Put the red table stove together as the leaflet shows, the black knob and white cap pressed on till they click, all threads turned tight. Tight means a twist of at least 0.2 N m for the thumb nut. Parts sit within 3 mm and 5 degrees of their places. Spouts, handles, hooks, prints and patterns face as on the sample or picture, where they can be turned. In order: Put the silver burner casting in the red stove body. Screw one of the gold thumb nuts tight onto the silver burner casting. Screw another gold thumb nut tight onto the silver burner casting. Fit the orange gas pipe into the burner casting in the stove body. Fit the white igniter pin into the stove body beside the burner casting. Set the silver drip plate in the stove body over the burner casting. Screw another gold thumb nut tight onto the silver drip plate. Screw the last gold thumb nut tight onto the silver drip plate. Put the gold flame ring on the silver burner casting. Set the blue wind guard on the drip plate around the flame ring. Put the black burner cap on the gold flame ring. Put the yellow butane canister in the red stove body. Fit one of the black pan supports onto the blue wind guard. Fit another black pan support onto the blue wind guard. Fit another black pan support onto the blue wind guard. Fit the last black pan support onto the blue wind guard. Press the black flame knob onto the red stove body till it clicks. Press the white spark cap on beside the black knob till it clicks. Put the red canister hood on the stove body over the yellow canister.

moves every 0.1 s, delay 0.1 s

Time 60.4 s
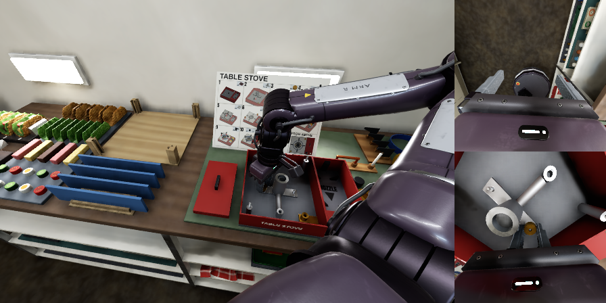C543 R529627339501600499428500431024e592529314 L365598223500600500516500599110e406507163 E464543

R501499498500477500500
R500500499500456500500
R501500500500448500500
R501499500499447501500
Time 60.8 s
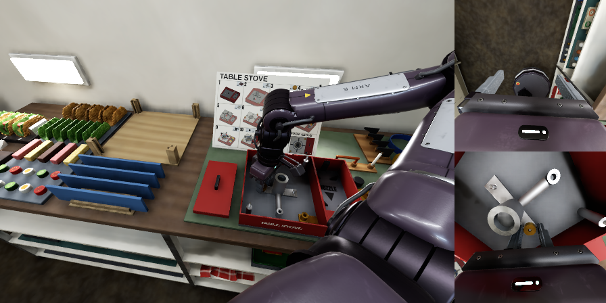C543 R529627339501600499441500420031e591528315 L365598223500600500516500599110e406507163 E464543

R501499499499446501500e493486498
R501499499500446501500
R500499499500446500500
R500499500500450500489
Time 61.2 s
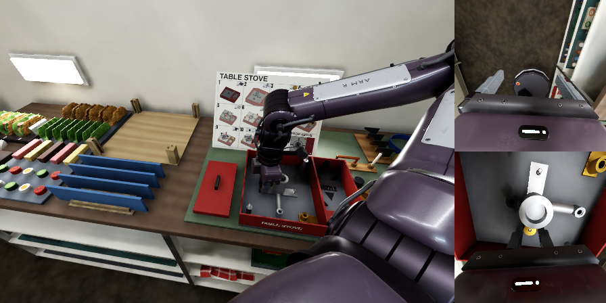C543 R529627339501600499508499400031e589522313 L365598223500600500516500599110e406507163 E464543

R501500500500468501500
R501500500500492501500
R501500499500521500500
R501499499501543499500
